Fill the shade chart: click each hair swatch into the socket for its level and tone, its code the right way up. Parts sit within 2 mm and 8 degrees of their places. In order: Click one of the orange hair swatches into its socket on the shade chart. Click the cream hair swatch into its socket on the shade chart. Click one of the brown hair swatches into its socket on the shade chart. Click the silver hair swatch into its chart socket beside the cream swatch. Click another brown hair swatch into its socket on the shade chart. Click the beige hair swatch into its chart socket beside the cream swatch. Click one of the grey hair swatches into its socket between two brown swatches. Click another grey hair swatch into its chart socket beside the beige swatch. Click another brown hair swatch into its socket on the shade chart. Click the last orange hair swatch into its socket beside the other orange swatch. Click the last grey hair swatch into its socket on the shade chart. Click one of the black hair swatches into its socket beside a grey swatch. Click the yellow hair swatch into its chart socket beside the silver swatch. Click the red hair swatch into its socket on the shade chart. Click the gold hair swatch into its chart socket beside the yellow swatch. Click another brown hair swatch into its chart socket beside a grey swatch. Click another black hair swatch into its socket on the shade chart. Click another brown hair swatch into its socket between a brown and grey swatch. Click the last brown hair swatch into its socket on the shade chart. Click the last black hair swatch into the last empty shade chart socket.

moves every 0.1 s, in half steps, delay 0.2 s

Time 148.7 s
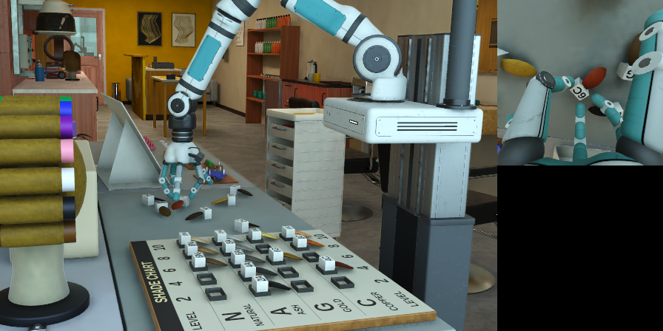C511 R457601672500600500406500534035t500475647i613463629m515521646r485521647l387463629e512454658

Rt500511494i497501502m494492495r506491495l502501502
Rt500522486i494502505m488484489r512483488l505502504
Rt500527482i494502505m485479485r515479484l507503506
R500492500t500527482i494502505r515479484l506502505
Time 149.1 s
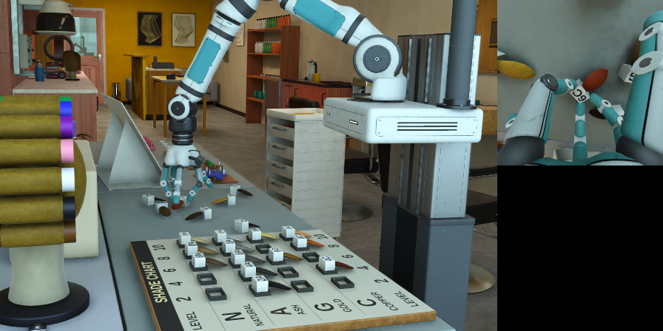C511 R457602672500600500406500534029t500478645i610464631m513519645r487518646l389464631e512454658

R502482501500498500500t500527482i494502505m485479485r515478484l506502505
R505468496i494502505l506502505
R510454490500494500500i494502504l506502504
R519448472500486500500i494502504m486478485l506502504
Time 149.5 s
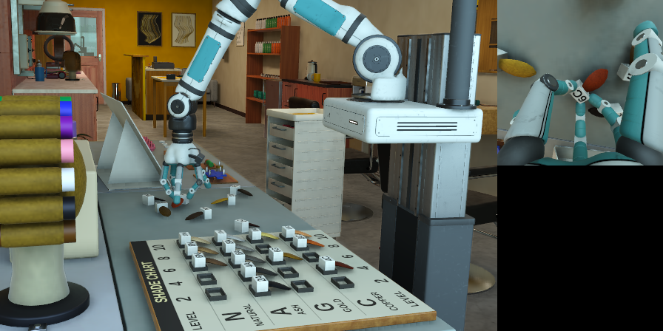C511 R457599672500600500405500533028t500479645i603467637m513518645r487518645l396467637e513452658

R531450453500476500500i493502504l506502504
R547462430500466500500i493502504l507502504
R559476414500456500500i493502504
R567488403500450500500
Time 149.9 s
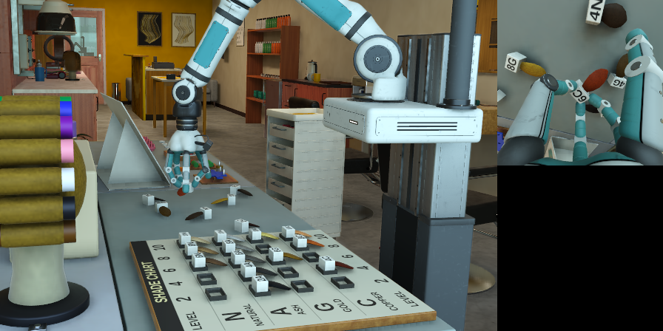C511 R465588660500600500401500512028t500479645i594469643m513518645r487518645l405469643e520442652

R568496399500446500500i496501502l503501501
R569498397498446499500
R569498397498446499500l503501501
R568498399498448499500
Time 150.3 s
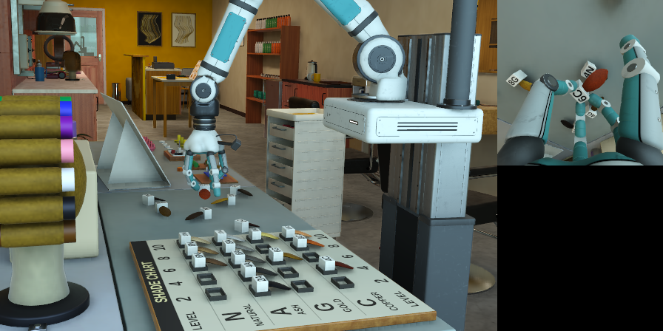C511 R478588641500600501403500478028t500479645i590470645m513518645r487518645l409470644e526435640

R570500400498448499500
R568500399498446499500
R569498397498446499500
R569498397499448502500
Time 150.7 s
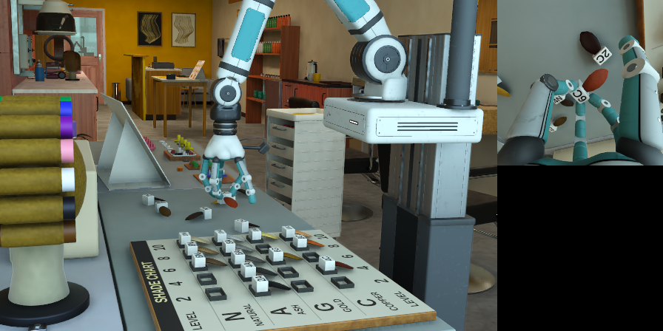C511 R492588618500600501419500442028t500479645i590471645m513518645r487518645l410471645e532432628

R571498398498448499500
R570500400498446499500
R568498399498446499500
R568498399498446499500
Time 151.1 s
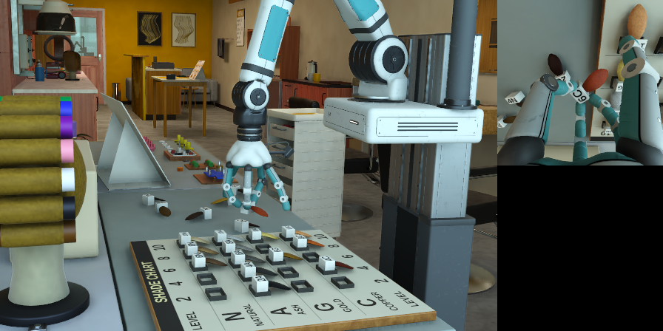C511 R507588596500600501448501415028t500479645i590471645m513518645r487518645l410471645e540430615

R568498399498448499500
R568500399498448499500
R567500397498448499500
R565504399498448499500
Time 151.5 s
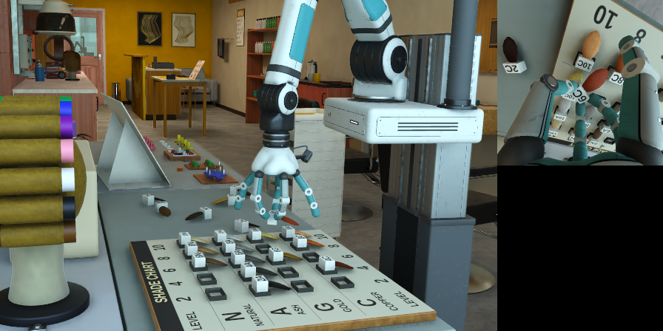C511 R521588574499600501485501401028t500479645i590471645m513518645r487518645l410471645e548431602

R562508406498452499500
R551514424498460499500
R538520444498470499500
R523520467498482499500
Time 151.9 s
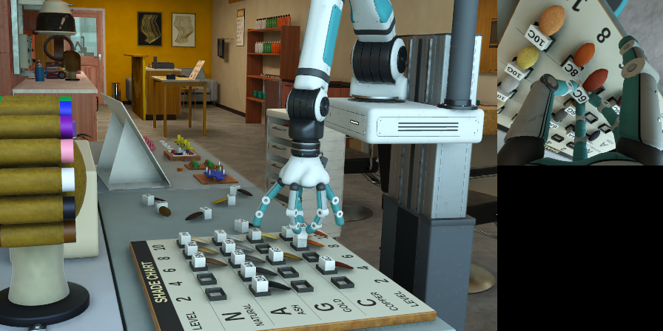C511 R534590554499600501520501402028t500479645i590471645m513518645r487518645l410471645e556434591

R509516485
R504510495498498499500
R501506498
hold
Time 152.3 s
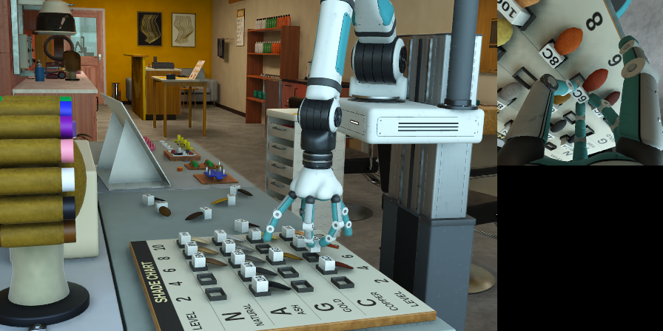C511 R538594549500600501528501404028t500479645i590471645m513518645r487518645l410471645e556438587

hold
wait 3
R501498506
hold
hold
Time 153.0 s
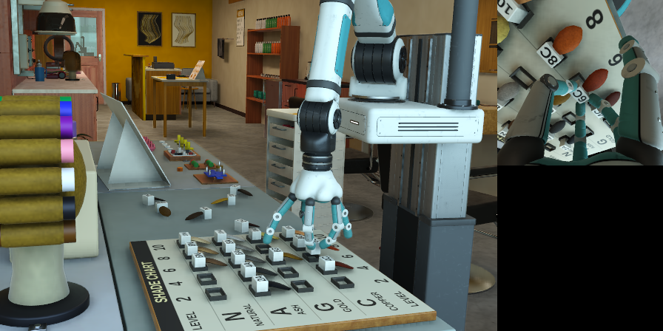C511 R537594549500600500528500404028t500479645i590471645m513518645r487518645l410471645e556438586

R500498503
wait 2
R502502501
R502504501
R502508501
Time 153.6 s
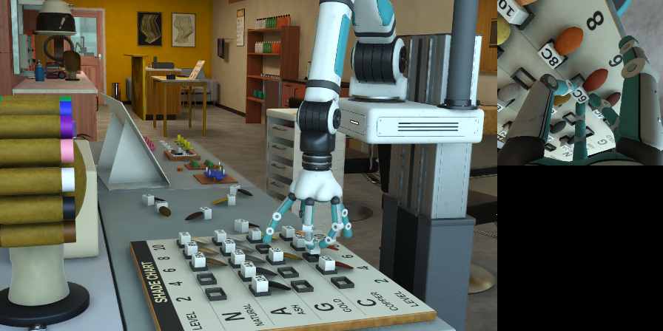C511 R537594550500600500528500404028t500479645i590471645m513518645r487518645l410471645e556438586

R500510503
R502512504
R502514504
R502516501
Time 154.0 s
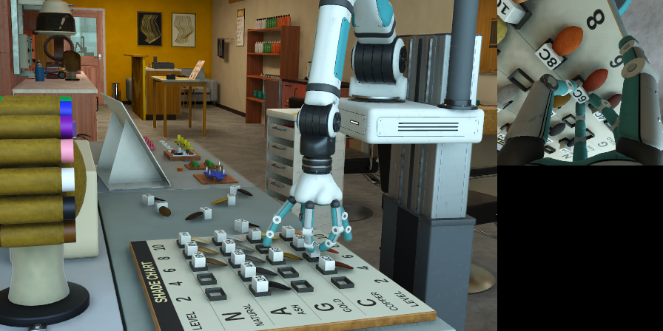C511 R537597550500600500528500404028t500479645i590471645m513518645r487518645l410471645e555440585

R502516501
R500522503
R500526503
R502528504
